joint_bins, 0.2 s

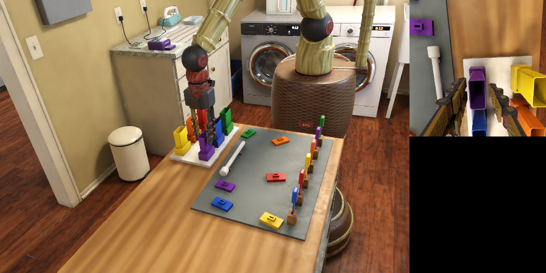R joints 29 27 26 79 1 47 -24, 598 -306 103, 0 1 -100, -10 -100 -1, 40. Torso joints 261. Base. Camera 1490 108 708, -77 -36 -53, -36 93 -10

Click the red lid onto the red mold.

128 127 127 128 128 129 128 77 128 128 128 128
